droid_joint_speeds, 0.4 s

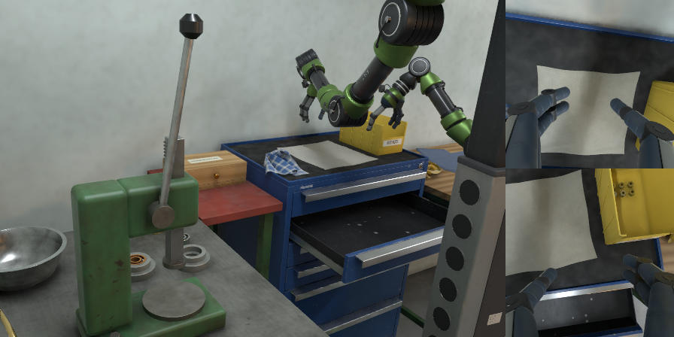R joints -18 4 129 34 -104 109, 480 -46 1101, 36 0 -93, 13 -99 5, 96, tips 0 -57 145, 12 56 146, -12 56 146. L joints -3 35 80 38 -95 113, 697 121 1087, 12 0 -99, 21 -98 2, 59, tips 0 39 145, 12 -37 147, -12 -37 147. Torso joints 735. Base. Camera -917 1034 1489, 87 -36 -33, -36 -93 6

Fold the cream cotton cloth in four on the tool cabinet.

[-0.12, 0.13, -0.25, 0.08, -0.01, 0.13, 0.52, 0.000, 0.036, 0.000, 0.000, -0.036, 0.000, 0.000, -0.036, 0.000, 0.00, 0.03, -0.19, -0.01, 0.07, -0.04, 0.67, 0.000, -0.018, -0.001, 0.000, 0.011, -0.001, 0.000, 0.011, -0.001, 0.000, 0.000, 0.000, 0.000]
